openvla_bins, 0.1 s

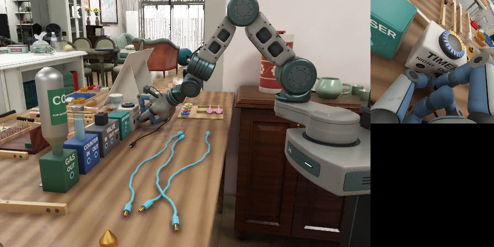R -167 -14 1235, -73 45 51, 46 -23 86, 5, tips 0 0 152, 21 0 125, 0 24 163, 23 0 99. Base. Camera 380, 0 -96 -29

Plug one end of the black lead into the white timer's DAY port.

127 128 128 128 128 128 0 128 128 128 128 128 128 128 128 128 128 128 128 128 128 128
